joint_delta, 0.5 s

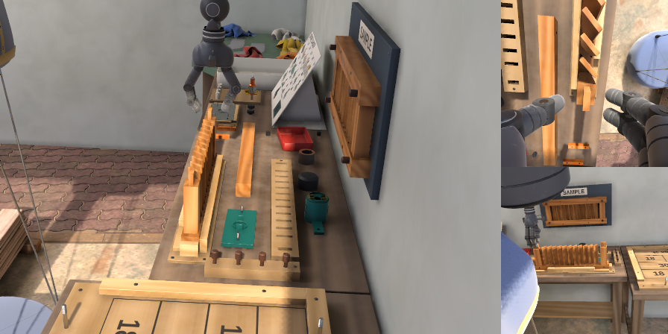R joints 109 8 -122 97 -58 16 -4, 739 77 189, -2 1 -100, -100 -3 2, 55, tips 0 -39 177, 15 38 178, -15 39 178. Torso joints 823. Base. Camera 909 -1468 698, -3 91 -41, 100 5 4

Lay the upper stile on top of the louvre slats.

R487429493369492551457503t500499500i500501500m500502500 B500500500
